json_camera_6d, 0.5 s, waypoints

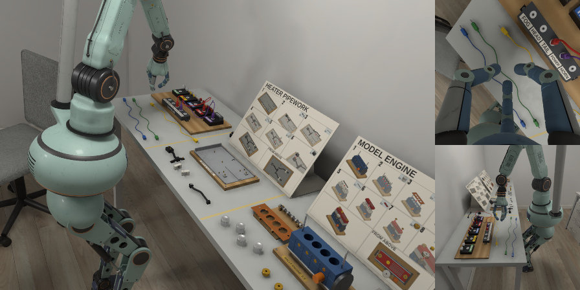R -279 -267 1796, -24 62 75, 68 66 -32, 26, tips 0 -21 147, 18 11 147, -18 10 146. Base. Camera 807, 9 -87 -48
{"arm": {"position": [-0.279, -0.267, 1.796], "rotation": [0.690, -0.433, 0.580, 0.682, 0.657, -0.321], "gripper": 0.026, "thumb": [0.000, -0.021, 0.147], "index": [0.018, 0.011, 0.147], "middle": [-0.018, 0.010, 0.146]}, "base": [0.000, 0.000, 0.000]}

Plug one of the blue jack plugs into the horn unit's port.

{"arm": {"position": [-0.364, -0.288, 1.823], "rotation": [0.881, -0.212, 0.423, 0.347, 0.897, -0.273], "gripper": 0.025, "thumb": [0.000, -0.021, 0.147], "index": [0.018, 0.010, 0.146], "middle": [-0.018, 0.010, 0.146]}, "base": [0.000, 0.000, 0.000]}
